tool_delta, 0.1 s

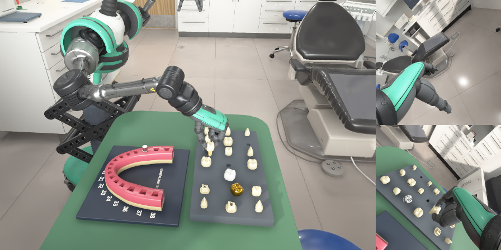R 61 462 610, 0 100 -1, 99 0 14, 7, tips 16 30 124, 16 61 125, 7 44 63, -10 42 57, -22 42 51. L 8 305 1630, 0 100 0, -99 0 11, 96, tips 15 12 123, 21 -106 124, 4 -106 125, -13 -107 122, -28 -104 102. Base. Camera 584, 0 55 84, 100 1 0

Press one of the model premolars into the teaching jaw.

R492442496501501482493t502519494i503481493m500500500r500500500l500500499 B500500500
